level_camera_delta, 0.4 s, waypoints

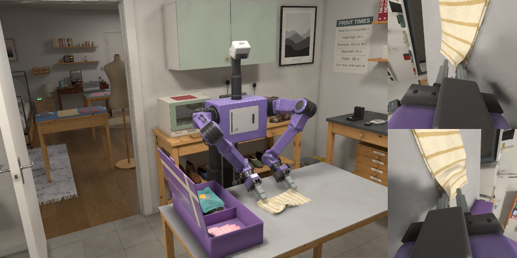R 309 758 1354, 38 57 -73, 24 -82 -52, 22. L 489 758 1450, 43 57 -70, -24 82 52, 22. Base. Camera 786, -1 27 96, 100 5 0

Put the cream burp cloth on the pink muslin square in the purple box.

R491487518503500501503 L491488518503500501503 B500500500
